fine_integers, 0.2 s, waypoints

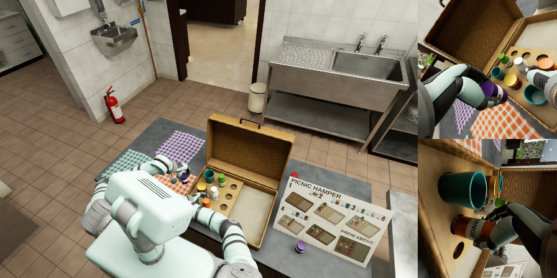R 395 68 892, 14 -65 -75, 98 21 0, 39, tips 13 12 104, 17 64 105, 3 64 106. L 420 195 1032, 0 0 -100, -96 30 0, 30, tips 13 -17 104, 19 -59 105, 4 -60 105. Base. Camera -102 -247 1944, 63 34 -70, 44 -90 -5
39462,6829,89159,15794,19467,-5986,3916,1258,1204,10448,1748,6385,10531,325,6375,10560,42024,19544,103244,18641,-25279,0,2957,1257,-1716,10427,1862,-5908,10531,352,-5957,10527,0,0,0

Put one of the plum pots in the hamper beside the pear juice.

39491,7050,89099,15789,19469,-5988,2418,1327,3500,9951,1692,4910,10232,366,5509,10348,42015,19545,103268,18644,-25281,-9,1445,1612,-5019,9224,1702,-3835,9829,381,-4606,9980,3,-19,0
